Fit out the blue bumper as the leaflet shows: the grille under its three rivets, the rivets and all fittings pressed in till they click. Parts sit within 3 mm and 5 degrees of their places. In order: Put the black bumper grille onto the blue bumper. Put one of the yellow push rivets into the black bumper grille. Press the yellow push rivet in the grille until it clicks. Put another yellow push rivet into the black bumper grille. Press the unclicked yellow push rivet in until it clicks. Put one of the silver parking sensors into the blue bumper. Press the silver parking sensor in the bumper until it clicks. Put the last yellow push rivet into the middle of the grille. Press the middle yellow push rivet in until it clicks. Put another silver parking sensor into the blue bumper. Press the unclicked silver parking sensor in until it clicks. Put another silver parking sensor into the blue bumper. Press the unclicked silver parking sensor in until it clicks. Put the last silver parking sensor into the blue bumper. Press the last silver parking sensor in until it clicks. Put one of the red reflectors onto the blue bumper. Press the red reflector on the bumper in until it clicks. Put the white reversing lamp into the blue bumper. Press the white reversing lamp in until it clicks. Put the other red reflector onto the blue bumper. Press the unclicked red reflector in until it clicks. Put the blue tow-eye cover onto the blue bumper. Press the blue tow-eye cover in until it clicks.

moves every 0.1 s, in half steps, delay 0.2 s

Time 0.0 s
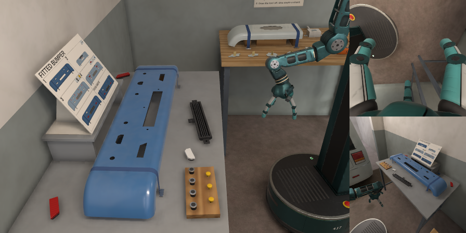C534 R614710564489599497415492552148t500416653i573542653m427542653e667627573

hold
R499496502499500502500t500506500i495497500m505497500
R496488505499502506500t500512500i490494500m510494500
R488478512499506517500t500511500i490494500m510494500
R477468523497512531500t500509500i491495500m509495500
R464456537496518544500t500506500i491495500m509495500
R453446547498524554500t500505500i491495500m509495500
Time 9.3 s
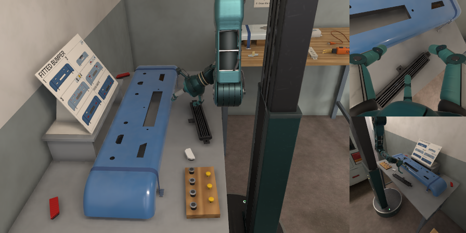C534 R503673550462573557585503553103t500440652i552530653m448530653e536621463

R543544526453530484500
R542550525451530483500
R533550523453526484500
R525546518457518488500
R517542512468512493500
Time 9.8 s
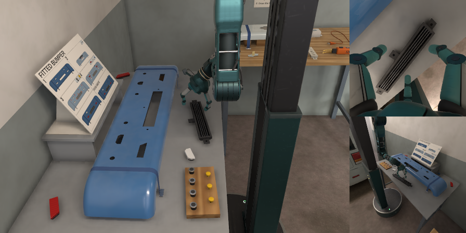C534 R517686556491597525597503522103t500440652i552530653m448530653e538626480

R510538507483508495500
R505530502493504497500
R503520499
R500510500
hold
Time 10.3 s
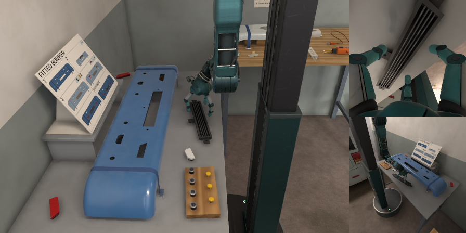C534 R521697559500600500599500511103t500440652i552530653m448530653e538627496

hold
hold
hold
R501498494
R499500487500502500500
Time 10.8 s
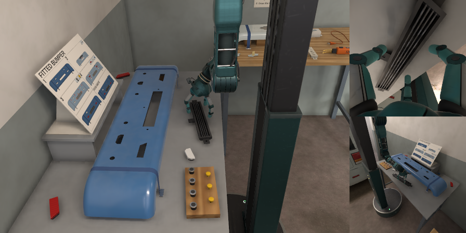C534 R522699559500600500599500511103t500440652i552530653m448530653e538627496

R500504485
R499506487
R500504491
hold
hold
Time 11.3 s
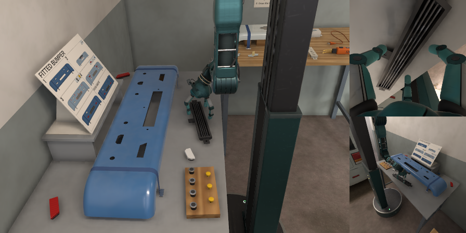C534 R522699556500600500600500510103t500440652i552530653m448530653e538627493

hold
R500516500t500507500i495497500m505497500
R500530500t500513500i490494500m510495500
R500526500t500512500i490494500m510494500
R500516500t500510500i490494500m510494500
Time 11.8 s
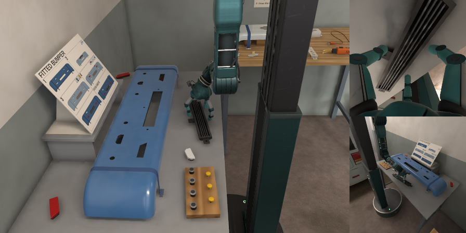C534 R521702555500600500600500510097t500444652i549528653m451528653e538627493

Rt500501500i498499500m502499500
R500500500t500505500i493496499m507496499
R500500500t500510498i488493497m512493497
Rt500513498i485491497m515491497
Ri489493498m511493498
